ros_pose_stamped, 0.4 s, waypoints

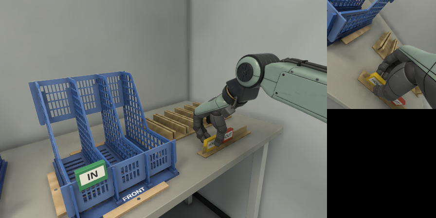R 494 -61 46, 7 -20 -98, 99 11 5, 24, tips 20 34 149, 31 77 150, 8 78 150, -13 48 79. Camera 134 346 325, 80 -52 -31, -56 -83 -5
pose: {position: {x: 0.4937, y: -0.0613, z: 0.0457}, orientation: {x: 0.667, y: 0.737, z: -0.054, w: 0.094}}
gripper: {position: 0.0243}
thumb: {thumb_x: 0.0196, thumb_y: 0.0339, thumb_z: 0.1486}
index: {index_x: 0.0311, index_y: 0.0767, index_z: 0.1502}
middle: {middle_x: 0.0083, middle_y: 0.0778, middle_z: 0.1499}
ring: {ring_x: -0.0133, ring_y: 0.0482, ring_z: 0.0795}

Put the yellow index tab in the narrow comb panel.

pose: {position: {x: 0.4937, y: -0.0613, z: 0.0417}, orientation: {x: 0.670, y: 0.735, z: -0.057, w: 0.093}}
gripper: {position: 0.0111}
thumb: {thumb_x: 0.0196, thumb_y: 0.0389, thumb_z: 0.1486}
index: {index_x: 0.0311, index_y: 0.0674, index_z: 0.1502}
middle: {middle_x: 0.0082, middle_y: 0.0701, middle_z: 0.1499}
ring: {ring_x: -0.0133, ring_y: 0.0482, ring_z: 0.0796}
